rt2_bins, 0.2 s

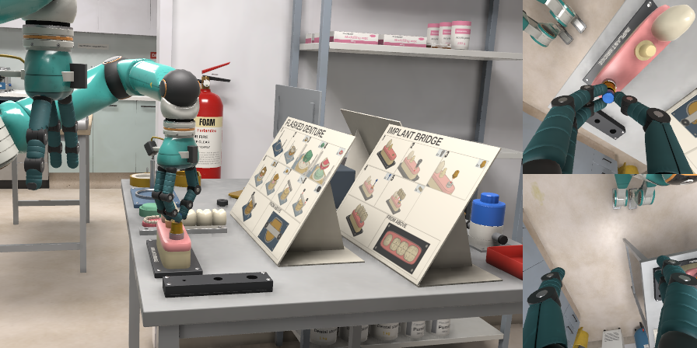R 323 -184 256, 0 0 -100, 0 100 0, 126, tips 0 -75 146, 12 74 147, -12 74 147. L 470 156 113, 0 0 -100, 66 75 0, 7, tips 0 13 145, 12 -12 147, -12 -11 146. Base. Camera 526 -964 398, 9 98 -18, 100 -8 5

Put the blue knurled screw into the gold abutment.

0 128 128 128 128 128 128 0 128 128 128 128 128 128 128 128 128 128 128 128 128 129 89 255 128 128 128 128 128 128 128 128 128 128 128 128
